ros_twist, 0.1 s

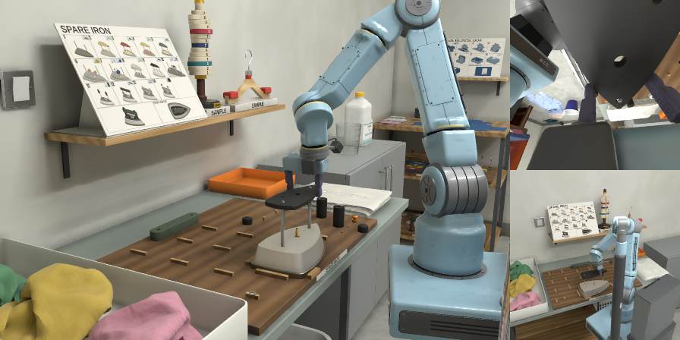R 362 -59 181, -5 -16 -99, 96 -28 -1, 64. Base. Camera 223 1192 513, 22 -95 -22, -97 -23 0

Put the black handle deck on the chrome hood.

twist: {linear: {x: 0.004, y: 0.002, z: -0.023}, angular: {x: 0.00, y: 0.00, z: 0.00}}
gripper: {position: 0.054}
cmd_vel: {linear: {x: 0.000, y: 0.000}, angular: {z: 0.00}}
